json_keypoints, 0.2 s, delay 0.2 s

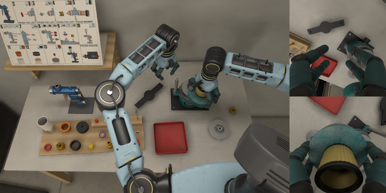R 462 4 223, 2 0 -100, 81 58 1, 104, tips 20 -60 131, 19 61 131, -19 61 131, -19 -60 131. L 566 157 226, 0 0 -100, 52 -85 0, 37, tips 19 27 131, 19 -26 131, -19 -26 131, -19 26 131. Base. Camera -10 200 1032, 49 5 -87, 2 -100 -4
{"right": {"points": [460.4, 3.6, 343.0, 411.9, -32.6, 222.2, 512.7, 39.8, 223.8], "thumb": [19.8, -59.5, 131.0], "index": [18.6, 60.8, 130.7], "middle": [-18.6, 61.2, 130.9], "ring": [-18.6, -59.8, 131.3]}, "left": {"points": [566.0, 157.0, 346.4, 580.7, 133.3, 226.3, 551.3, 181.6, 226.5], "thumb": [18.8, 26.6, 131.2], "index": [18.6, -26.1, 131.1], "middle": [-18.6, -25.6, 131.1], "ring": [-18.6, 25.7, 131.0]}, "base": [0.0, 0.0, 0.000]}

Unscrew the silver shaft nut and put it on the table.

{"right": {"points": [325.7, -27.8, 221.6, 279.0, -56.2, 101.5, 372.9, 0.6, 101.7], "thumb": [18.3, -37.2, 133.9], "index": [19.6, 24.8, 133.8], "middle": [-17.6, 25.2, 133.9], "ring": [-17.6, -25.8, 133.3]}, "left": {"points": [565.6, 98.7, 347.0, 551.0, 73.3, 227.1, 580.2, 123.3, 226.9], "thumb": [18.8, 27.0, 131.3], "index": [18.6, -27.2, 131.5], "middle": [-18.6, -27.0, 131.4], "ring": [-18.6, 27.0, 131.2]}}
